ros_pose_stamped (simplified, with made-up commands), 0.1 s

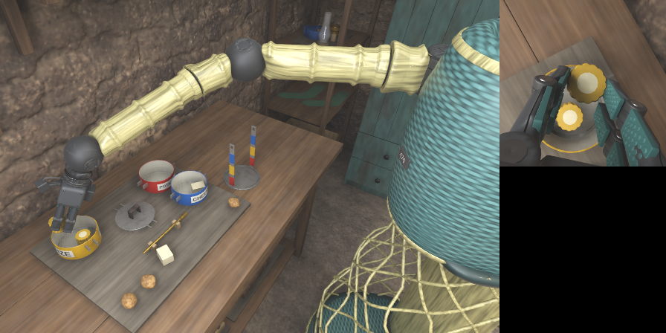R 1047 48 117, 42 13 -90, 28 -96 -1, 41. Base. Camera 534 633 824, 2 -77 -63, -100 -6 4
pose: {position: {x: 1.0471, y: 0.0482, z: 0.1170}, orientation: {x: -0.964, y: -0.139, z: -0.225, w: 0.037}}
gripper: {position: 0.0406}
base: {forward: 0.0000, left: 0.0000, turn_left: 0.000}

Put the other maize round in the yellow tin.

pose: {position: {x: 1.0443, y: 0.0495, z: 0.0946}, orientation: {x: -0.964, y: -0.139, z: -0.225, w: 0.037}}
gripper: {position: 0.0360}
base: {forward: 0.0002, left: 0.0000, turn_left: 0.000}
